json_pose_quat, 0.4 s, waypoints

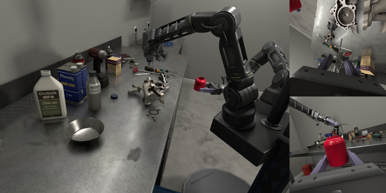R 462 4 906, 38 93 3, 93 -38 0, 70. L 616 310 1086, 65 -41 -64, 36 91 -22, 50. Camera -344 930 1426, 75 -46 -47, -48 -87 8
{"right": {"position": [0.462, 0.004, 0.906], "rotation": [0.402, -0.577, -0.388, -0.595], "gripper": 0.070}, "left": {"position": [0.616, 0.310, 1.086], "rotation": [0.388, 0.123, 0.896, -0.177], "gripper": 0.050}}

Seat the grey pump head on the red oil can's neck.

{"right": {"position": [0.462, 0.004, 0.907], "rotation": [0.402, -0.577, -0.388, -0.596], "gripper": 0.060}, "left": {"position": [0.559, 0.192, 1.114], "rotation": [0.399, 0.313, 0.819, -0.267], "gripper": 0.040}}
